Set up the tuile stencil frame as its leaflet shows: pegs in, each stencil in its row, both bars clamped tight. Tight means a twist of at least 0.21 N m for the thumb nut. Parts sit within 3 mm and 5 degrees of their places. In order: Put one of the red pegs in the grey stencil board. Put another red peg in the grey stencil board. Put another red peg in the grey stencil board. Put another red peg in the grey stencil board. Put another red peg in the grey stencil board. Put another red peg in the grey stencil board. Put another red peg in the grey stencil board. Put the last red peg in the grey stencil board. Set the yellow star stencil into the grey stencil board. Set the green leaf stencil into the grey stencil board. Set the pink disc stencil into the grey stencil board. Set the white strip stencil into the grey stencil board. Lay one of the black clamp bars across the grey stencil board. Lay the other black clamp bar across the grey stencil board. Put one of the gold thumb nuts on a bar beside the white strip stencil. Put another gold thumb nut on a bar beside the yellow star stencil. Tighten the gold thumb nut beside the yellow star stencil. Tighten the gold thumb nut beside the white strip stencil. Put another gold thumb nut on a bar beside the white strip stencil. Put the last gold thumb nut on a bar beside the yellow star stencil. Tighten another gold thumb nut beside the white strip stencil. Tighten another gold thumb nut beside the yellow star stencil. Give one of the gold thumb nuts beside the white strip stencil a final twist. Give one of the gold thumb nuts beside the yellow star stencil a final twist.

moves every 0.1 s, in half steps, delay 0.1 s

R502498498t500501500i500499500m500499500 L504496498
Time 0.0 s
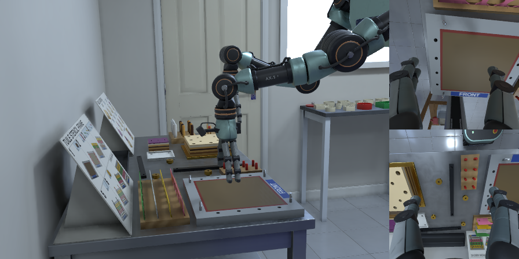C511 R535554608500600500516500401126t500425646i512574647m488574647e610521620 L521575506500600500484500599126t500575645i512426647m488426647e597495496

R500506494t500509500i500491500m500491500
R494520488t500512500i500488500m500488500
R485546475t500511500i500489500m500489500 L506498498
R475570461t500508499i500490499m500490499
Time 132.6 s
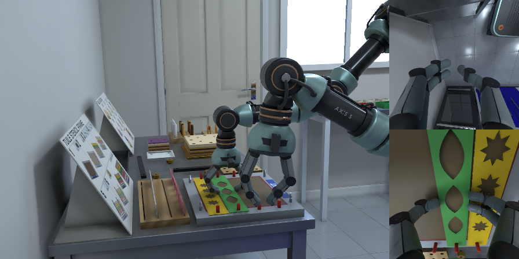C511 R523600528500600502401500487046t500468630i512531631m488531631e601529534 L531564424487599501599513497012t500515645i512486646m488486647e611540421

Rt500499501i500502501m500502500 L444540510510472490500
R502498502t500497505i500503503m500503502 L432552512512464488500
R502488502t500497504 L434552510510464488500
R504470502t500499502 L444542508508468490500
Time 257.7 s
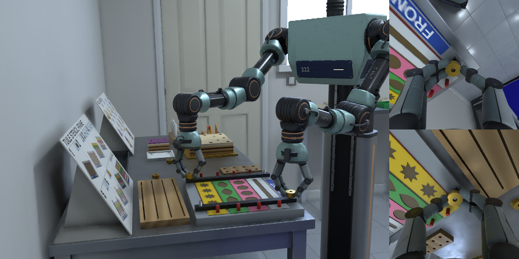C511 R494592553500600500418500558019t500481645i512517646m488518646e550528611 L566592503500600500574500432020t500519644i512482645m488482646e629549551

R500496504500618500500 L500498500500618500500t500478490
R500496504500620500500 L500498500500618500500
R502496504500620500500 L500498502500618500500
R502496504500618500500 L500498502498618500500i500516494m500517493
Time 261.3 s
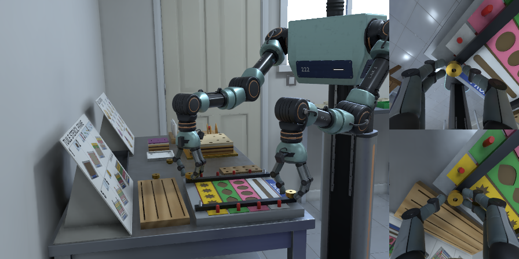C511 R493592554500600500587500451031t500475645i512523646m488523647e549528611 L566592504500600500420500560032t500525645i512476646m488476646e628549551

R502496502500380500500 L502498500500380500500
R504496502500380500500 L502498500500380500500
R504496500498388500500 L502496500498388500500
R504498502498430500500 L502498500500430500500
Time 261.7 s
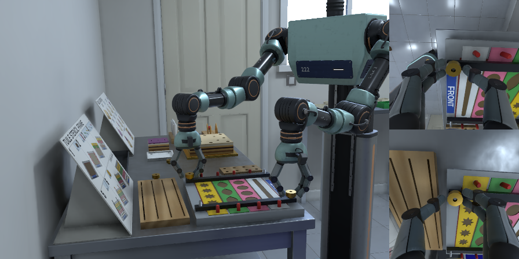C511 R493592554500600500595500533031t500475645i512523646m488523647e549528611 L566592503500600500402500479032t500525645i512476646m488476646e628549551

R502498504500472502500 L502498502500472500500
L502498500
R502498500500500500500
L502498500500500500500
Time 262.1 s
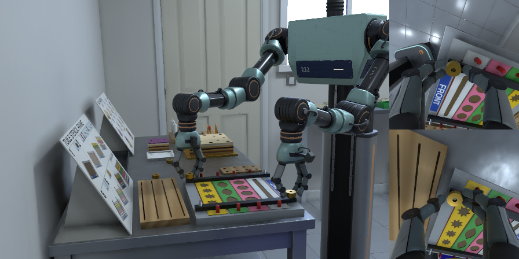C511 R493592554500600500585500552031t500475645i512523646m488523647e549528611 L566592503500600500409500458032t500525645i512476646m488476646e628549551

R502496502
Rt500504500i500497500m500496500 Lt500497500i500503500m500504500
R504498504500504500500i500496500m500495500 L502498502500504500500t500496500i500504500m500505500
R504498504500512500500t500504500m500495500 L502498502500512500500
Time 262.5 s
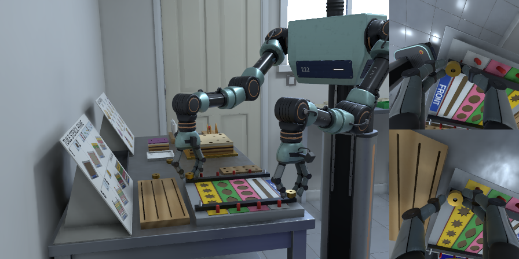C511 R493592554500600500585500552028t500477645i512522646m488522647e549528611 L566592503500600500409500458029t500524645i512477646m488478646e628549551

R502496502500530500500t500504500i500496500m500496500 L502498502500530500500t500496500i500504500m500504500
R502496502500550500500t500505499i500498500m500496499 L502498502500550500500t500499501i500501501m500501500
R502498502500578500500t500513495i500492497m500489496 L502498502500578500500t500492497i500505498m500507497
R502498504500604500500t500520491i500486494m500483493 L502498502500604500500t500485494i500511496m500512496
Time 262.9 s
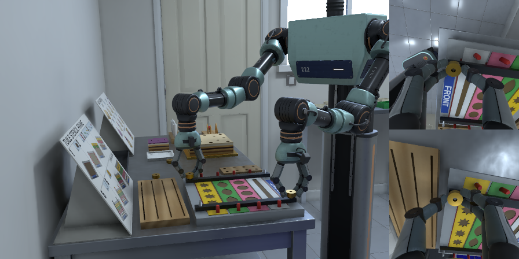C511 R493592554500600500596500527023t500479645i512519646m488520647e549527611 L566592503500600500401501485024t500521646i512480647m488481647e628549551

R502496504500616500500t500517492i500488495m500485494 L502498502500616502500t500484494m500512496
R502496504500620502500t500518493i500487496m500483494 L502498502500620502500t500483493i500511496m500513495
R504496504500618502500t500519492i500485495m500482493 L504496502500618500500t500482492i500513496m500515495
R504496504500618500500t500522490i500483494m500480492 L504496502500618500500t500480491i500514495m500516494
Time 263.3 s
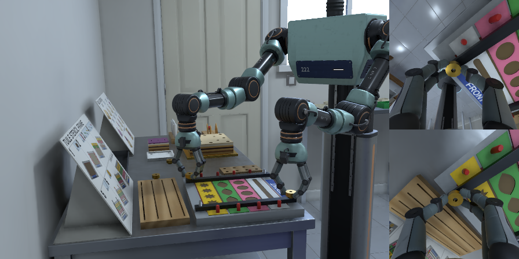C511 R493592554500600500585500448020t500481644i512518646m488519646e549528611 L566592504500600500422500562021t500520645i512482645m488482646e628549552

R502496502500620500500t500521491i500484494m500481493 L504498502500620500500t500482492i500511496m500513495
R502496502500620500500 L504498502500618500500t500481491i500513495m500515494
R502496502500620502500i500483494m500480493 L504496500500620500500t500479490i500514495m500516494
R502496502500620502500 L504496500500620500500t500478490i500515494m500517493
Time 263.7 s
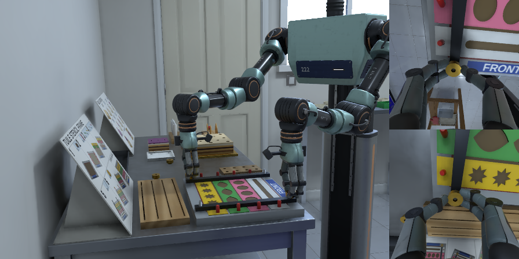C511 R494592554500600500517500401020t500481644i512518646m488519646e549528611 L566592504500600500494500600020t500519645i512482646m488482646e628549552

R502496502500620500500i500484494m500481493 L504496500500622500500
R502496502500620500500m500482493 L504498500500620500500
R502496502500620500500t500520491i500485495 L504498498500620500500
R502496502500618502500i500486495m500483493 L504496498500616500500
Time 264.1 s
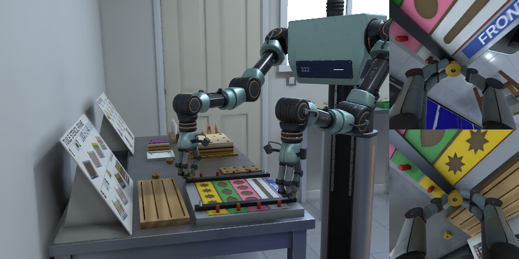C511 R494592554500600500437501422020t500481645i512517646m488518646e550529611 L566593504500600500572500569020t500519645i512482645m488482646e629549552

R500496502500620502500t500520492m500483494 L502496498500620500500
R500496502500618500500t500519492 L502498498500618500500
R500496502500620500500i500487495m500484494 L502496498500620500500
R500496504500618500500 L502496498500618500500
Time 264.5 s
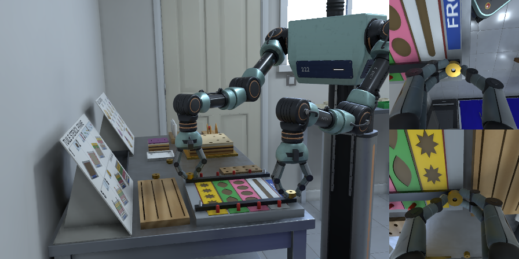C511 R494592554500600500400500497020t500481645i512517646m488518646e550528611 L566593504500600500600500491020t500519644i512482645m488482646e629549552

R500496504500618500500 L502496498500618500500
R500496504500622500500t500518492 L500496498498620500500
R500496504500620502500m500485494 L500496500498618500500
R500496504500620502500 L500496500500620500500
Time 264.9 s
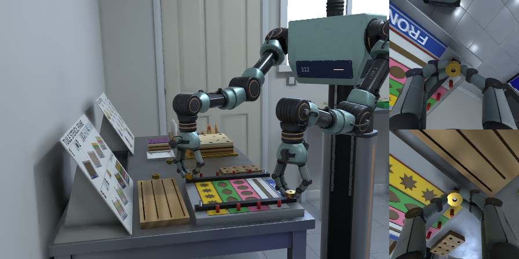C511 R494593553500600500432500573020t500480645i512517646m488518646e549528611 L566593503500600500559500420020t500519644i512482646m488482646e629549551

R500496504500620500500t500519492i500488496 L500496500500622500500
R500496504500618500500 L500496500500618500500
R500496504500620500500 L500496502498620500500t500481492i500513495m500515495
R502496504500612500500 L500496502500612500500t500479490i500515494m500517493
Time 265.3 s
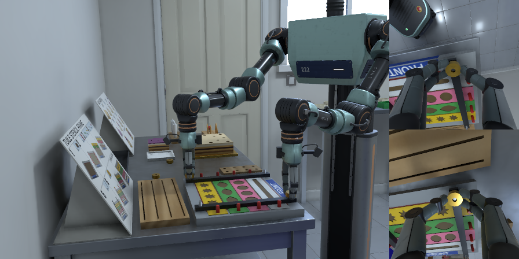C511 R493593553500600500510500599020t500480645i512517646m488518646e549528611 L566593503500600500478500402020t500519644i512482645m488482646e628549551

R502496504500574500500 L500498502500574500500
Lt500481492i500513496m500515495
R502496504500506500500t500513495i500492497m500489496 L502496502t500486494i500510496m500512496
Rt500514495m500488496
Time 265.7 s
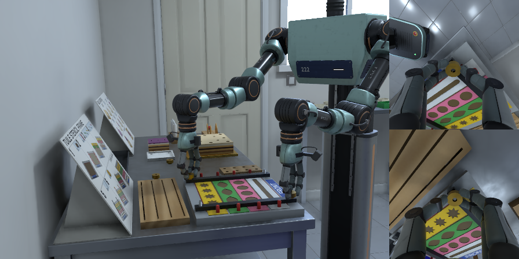C511 R493593553500600500551500586020t500480645i512517646m488518646e549528611 L566593503500600500439500421020t500519644i512482646m488482646e628549551

Rt500513495m500489496
Rt500515494i500490497m500487495
Rt500518493i500489496m500485495
Rt500520492i500487495m500484494 Lt500484493i500511496m500513495
L502496502
Rt500519492 L502496502500502500500
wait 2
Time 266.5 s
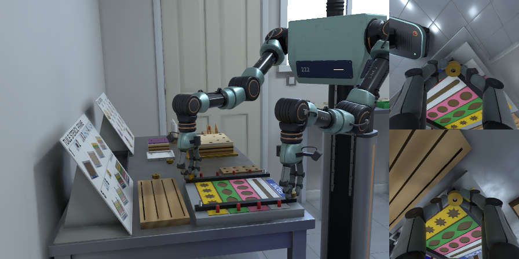C511 R493593553500600500551500586020t500481645i512517646m488519646e549528611 L566593503500600500439501421021t500519644i512482645m488482646e628549551

Rt500514495i500491497m500488496 Lt500488495i500509497m500510496
Rt500505499i500497499m500496499 Lt500496499i500503499m500503499
Rt500499500i500501500m500501500 Lt500501500i500499500m500499500
Rt500498500i500502500m500502500 Lt500502500i500498500m500498500
Rt500497500i500503500m500503500 L502496502t500503500i500497500m500497500
Rt500497500i500504500m500504500 Lt500504500i500496500m500496500
Rt500494500i500506501m500506500 Lt500505500i500495500m500494500
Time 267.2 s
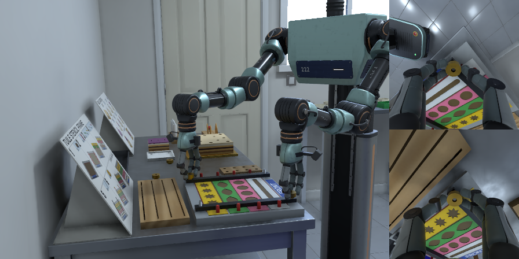C511 R493592554500600500551500586027t500477646i512520646m488521647e549528611 L566592503500600500439500421027t500523645i512479646m488479646e628549551

Rt500496500i500506501
Rt500497500 Li500497501
Lt500502501i500498501
R504494502 L502496502
R504480502 L502484502i500499500
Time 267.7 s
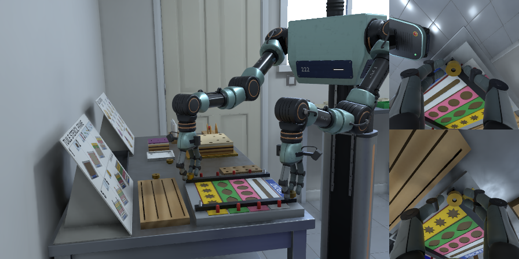C511 R493592554500600500551500586037t500472646i512526647m488527647e549528611 L566592503500600500439500421037t500527645i512474646m488473646e628549551

R502464506 L502470502
R497452520 L502450502
R493452540 L502436500
R486464566 L496440498498500502500
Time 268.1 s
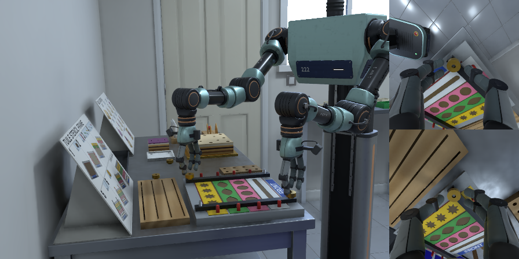C511 R493586555500600500551500586037t500472646i512526647m488527647e550529612 L566587503500600500439500421038t500528646i512473646m488473646e627548551

R479482587500498500500 L494458498496500504500
R472494609 L496478498
R472498617
R470500623
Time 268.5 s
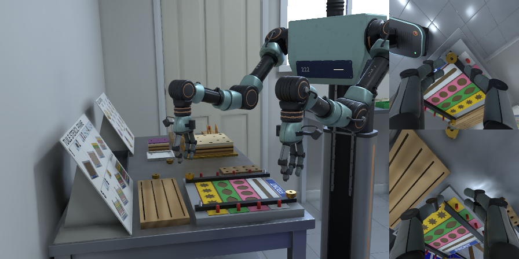C511 R489582571500600500550500586037t500472646i512526647m488527647e549538623 L565578503498600498439498421038t500528646i512473646m488473646e625546550

R470498623500498500500
R470498623
R470498621
R470498623
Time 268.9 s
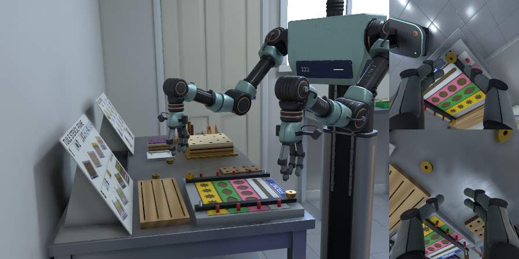C511 R482582597499600499550501587037t500472646i512526647m488527647e544545643 L565578503499600499439498421038t500528646i512473646m488473646e625546550

R470498623
R470498619502498500500
R474498607
R481496581
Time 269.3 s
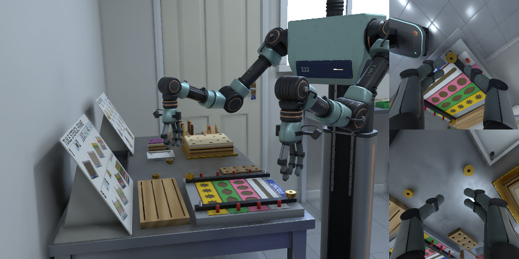C511 R475582622499600500549500587037t500472646i512526647m488527647e540543665 L565578503499600498439498421038t500528646i512473646m488473646e625546550

R488496556
R497498526
hold
R502498500500500500500
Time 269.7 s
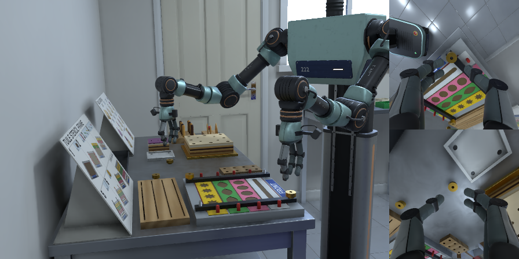C511 R472582635500600500549500587037t500472646i512526647m488527647e538540676 L565578503499600498439498421038t500528646i512473646m488473646e625546550

hold
hold
hold
hold
R504496498
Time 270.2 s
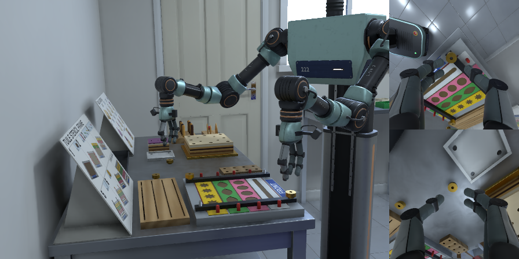C511 R472582635500600500549500587037t500472646i512526647m488527647e538540676 L565578503499600498439498421038t500528646i512473646m488473646e625546550

L504500500
hold
hold
hold
R504516496
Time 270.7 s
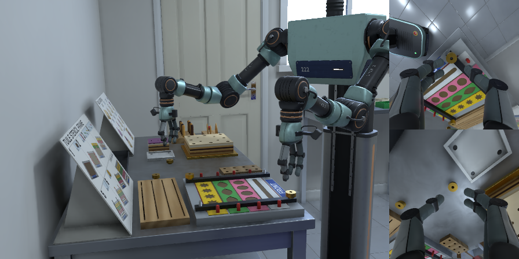C511 R472582635500600500549500587037t500472646i512526647m488527647e538540676 L565578503499600498439498421038t500528646i512473646m488473646e625546550

R504540492
R504566492500498500500
R504578492
R504572496
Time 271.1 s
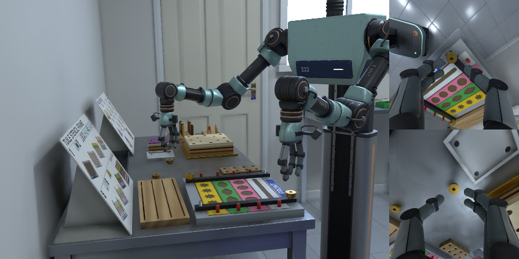C511 R472590634500600500548500588037t500472646i512526647m488527647e540542674 L565578503499600498439498421038t500528646i512473646m488473646e625546550

R504554498
R504526500
hold
R502498500
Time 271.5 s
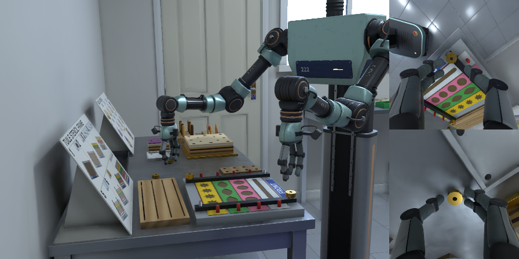C511 R472602633500600500548500588037t500472646i512526647m488527647e542545671 L565578503499600498439498421038t500528646i512473646m488473646e625546550

hold
hold
Rt500504500i500495500m500495500
Rt500510500
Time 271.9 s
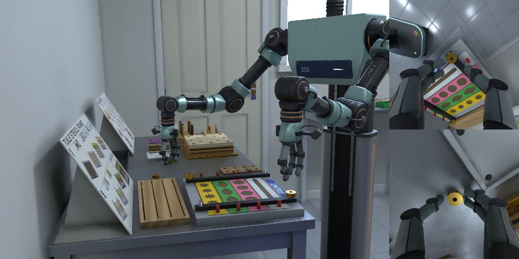C511 R472602633500600500548500588037t500472646i512526647m488527647e543545671 L565578503499600498439498421038t500528646i512473646m488473646e625546550

Rt500505500i500494500m500495500
R504496500t500505500i500494500m500494500
Rt500504500i500495500m500494500
Rt500504499i500498499m500498499
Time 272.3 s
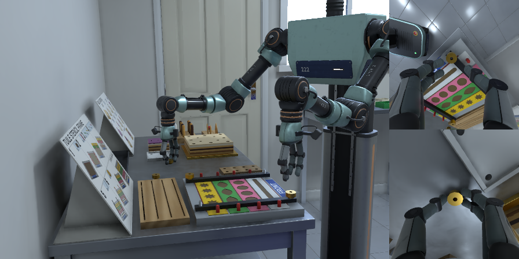C511 R472602633500600500548500588025t500479646i512520647m488521647e543545671 L565578503499600498439498421038t500528646i512473646m488473646e625546550

Rt500509497i500495498m500496498
Rt500513495i500491497m500492497
Rt500513495i500490497m500491497
Rt500514495i500488496m500489497
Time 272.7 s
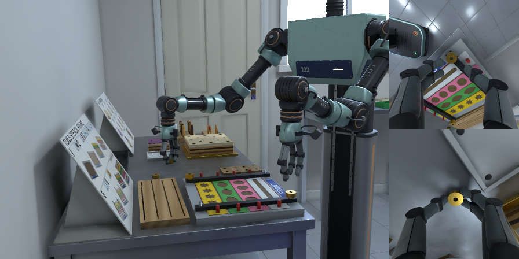C511 R472602633500600500548500588022t500481645i512520647m488520646e543545671 L565578503499600498439498421038t500528646i512473646m488473646e625546550

Rt500513495
Rt500511496i500490497m500491497
hold
R502492500 L504498498
R502474500 L513498484500496502500
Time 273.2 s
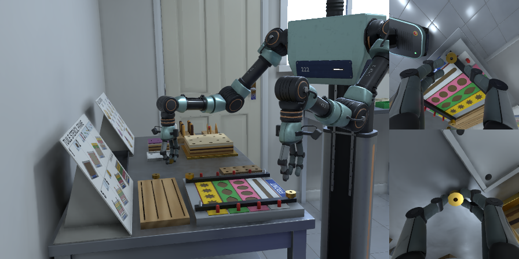C511 R472602633500600500548500588021t500482645i512520647m488520647e543545671 L565578503499600498439498421038t500528646i512473646m488473646e625546550

R502448500 L527498467498492502500
R502410500 L546500440498486504500
R504380500 L565502418498482506500
R500362498498500500500t500513495i500488496m500489496 L579502407500478504500
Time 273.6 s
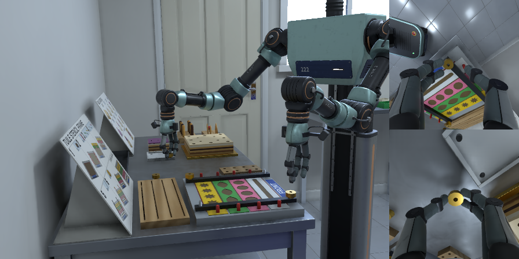C511 R472593633500600500548500588021t500482645i512520647m488520646e541543673 L569578496498600497443496418038t500528646i512473646m488473646e629547545

R496364494496500502500t500514495i500487496m500488496 L587502405502478500500
R490394492496500506500 L591500411504478498500
R488428492494500506500 L597500413504476496500
R494464494496500504500i500488496 L595502413504476496500
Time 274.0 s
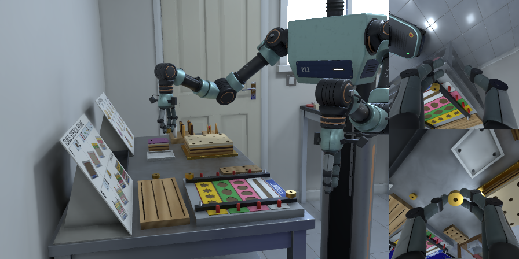C511 R471567632497600498548503588021t500481645i512519647m488519646e534536675 L586579477497600498457497410038t500528646i512473646m488473646e643547529

R500486498 L591500411502476498500
R502496500 L589500409500478500500
L587500407500478500500
L583500411500478500500
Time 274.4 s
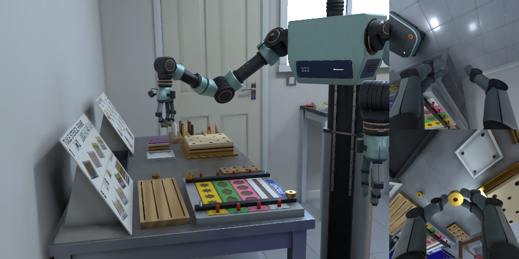C511 R470562631496600496548505588021t500481645i512519647m488519646e533534675 L605579458499600500473500404038t500528646i512473646m488473646e657541516

L577500419500480500500
L560500438500484500500
L539500461500490500500
L519498483498494498500
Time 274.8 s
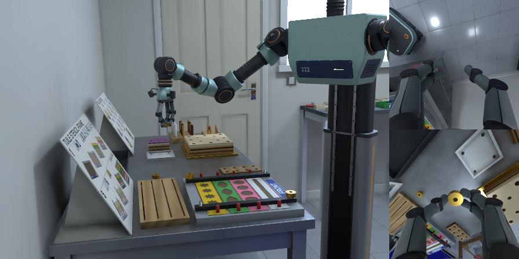C511 R470562631495600496548505588021t500481645i512519647m488519646e533534675 L621580441499600501487501401038t500528646i512473646m488473646e663533507

hold
L502498502
hold
hold
